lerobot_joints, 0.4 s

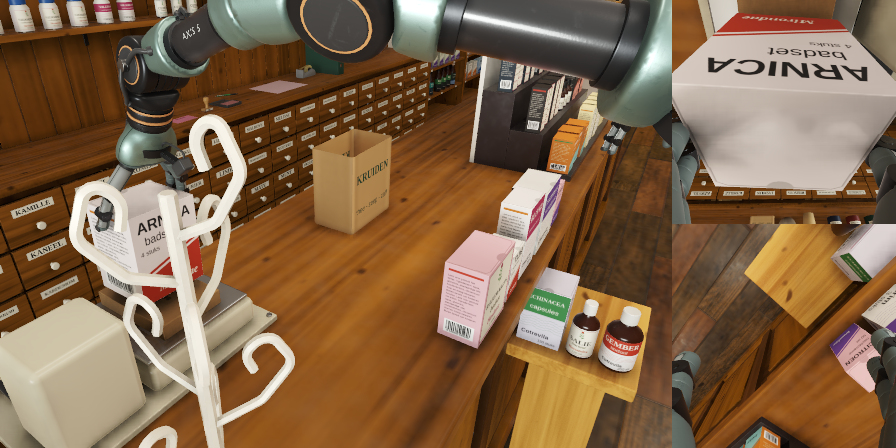R joints 57 0 59 0 -116 -90, 657 -236 222, 0 0 -100, 0 100 0, 126, tips 0 -75 146, 12 74 147, -12 74 147. L joints -53 119 45 140 -49 -84, 481 800 255, 21 27 -94, -71 70 5, 117, tips 0 67 148, 12 -67 148, -12 -66 148. Torso joints 939. Camera -249 625 584, 87 -16 -47, -19 -98 -1
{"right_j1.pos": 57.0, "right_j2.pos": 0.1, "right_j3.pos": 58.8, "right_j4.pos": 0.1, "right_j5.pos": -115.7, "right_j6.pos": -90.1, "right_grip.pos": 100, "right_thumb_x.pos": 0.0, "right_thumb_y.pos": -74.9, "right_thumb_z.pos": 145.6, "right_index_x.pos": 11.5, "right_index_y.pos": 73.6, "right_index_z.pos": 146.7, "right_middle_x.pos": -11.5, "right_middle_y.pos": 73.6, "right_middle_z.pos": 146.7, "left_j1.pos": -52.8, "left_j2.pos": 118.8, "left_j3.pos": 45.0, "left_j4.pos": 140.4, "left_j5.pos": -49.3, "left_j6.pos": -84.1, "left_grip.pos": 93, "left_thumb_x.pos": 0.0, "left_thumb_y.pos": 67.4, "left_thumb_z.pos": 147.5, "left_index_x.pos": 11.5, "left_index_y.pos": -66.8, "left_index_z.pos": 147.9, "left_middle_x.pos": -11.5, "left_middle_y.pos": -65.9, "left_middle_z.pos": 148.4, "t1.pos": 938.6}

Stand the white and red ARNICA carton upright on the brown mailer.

{"right_j1.pos": 57.0, "right_j2.pos": 0.1, "right_j3.pos": 58.7, "right_j4.pos": 0.1, "right_j5.pos": -115.7, "right_j6.pos": -90.1, "right_grip.pos": 100, "right_thumb_x.pos": 0.0, "right_thumb_y.pos": -74.9, "right_thumb_z.pos": 145.6, "right_index_x.pos": 11.5, "right_index_y.pos": 73.6, "right_index_z.pos": 146.8, "right_middle_x.pos": -11.5, "right_middle_y.pos": 73.6, "right_middle_z.pos": 146.8, "left_j1.pos": -56.6, "left_j2.pos": 119.1, "left_j3.pos": 44.4, "left_j4.pos": 143.9, "left_j5.pos": -46.8, "left_j6.pos": -85.1, "left_grip.pos": 81, "left_thumb_x.pos": 0.0, "left_thumb_y.pos": 52.6, "left_thumb_z.pos": 151.2, "left_index_x.pos": 11.5, "left_index_y.pos": -54.2, "left_index_z.pos": 150.9, "left_middle_x.pos": -11.5, "left_middle_y.pos": -53.0, "left_middle_z.pos": 151.1, "t1.pos": 938.8}
